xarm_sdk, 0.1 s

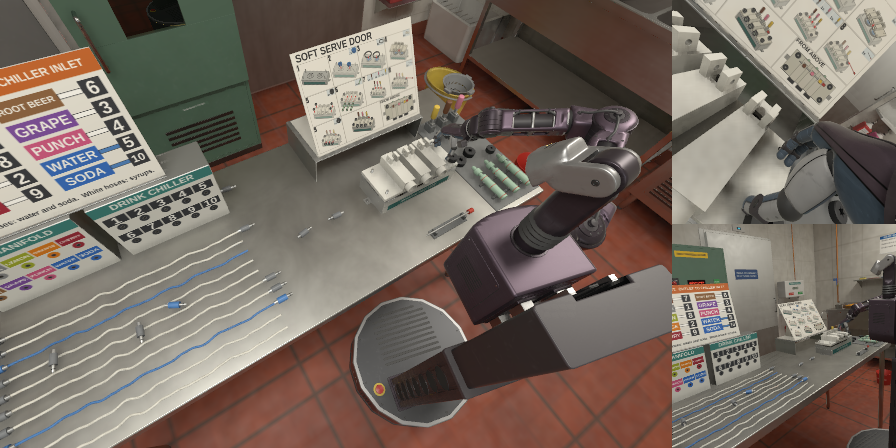R 514 -156 926, -1 1 -100, 97 25 -1, 51, tips 27 2 104, 20 66 105, 6 65 106, -9 34 55, -18 33 50. Base. Camera -107 435 1703, 48 -18 -86, -29 -96 4
arm.set_servo_cartesian([513.6, -156.5, 926.4, -179.7, -0.4, 104.2])
arm.set_gripper_position(533)
arm.move_thumb(26.8, 2.4, 103.5)
arm.move_index(19.7, 65.7, 105.4)
arm.move_middle(5.8, 65.4, 105.6)
arm.move_ring(-8.5, 34.0, 55.2)
arm.move_little(-18.0, 32.9, 50.2)
base.move(0.0, 0.0, 0.0)

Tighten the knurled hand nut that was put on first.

arm.set_servo_cartesian([511.7, -174.8, 925.1, -179.9, -0.3, 104.3])
arm.set_gripper_position(392)
arm.move_thumb(19.0, 16.7, 103.5)
arm.move_index(19.6, 65.6, 105.4)
arm.move_middle(5.8, 65.3, 105.6)
arm.move_ring(-8.6, 34.0, 54.8)
arm.move_little(-17.8, 32.9, 49.8)
base.move(0.1, 0.1, 0.0)
